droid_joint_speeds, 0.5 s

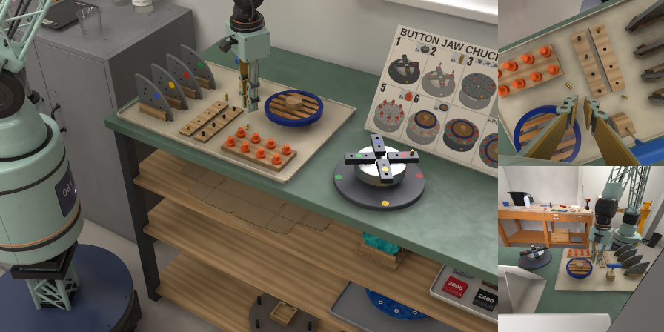R joints -18 31 118 0 31 -11, 654 201 62, 0 0 -100, -49 87 0, 16. Torso joints 57. Base. Camera 778 -1314 1025, -7 78 -62, 100 6 -4

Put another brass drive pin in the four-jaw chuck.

[0.04, -0.02, 0.02, 0.01, -0.01, -0.73, 0.91, 0.000, 0.000, 0.000, 0.000]
